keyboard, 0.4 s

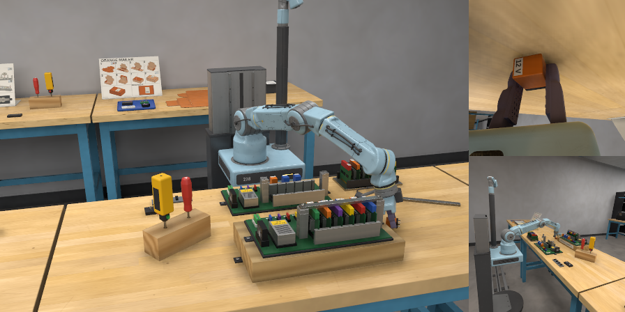R 481 670 1282, 29 95 -10, 32 0 95, 27. Base. Camera 686, -1 33 94, 100 2 0

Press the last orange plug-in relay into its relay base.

> a3 r19 w1 e8 x27
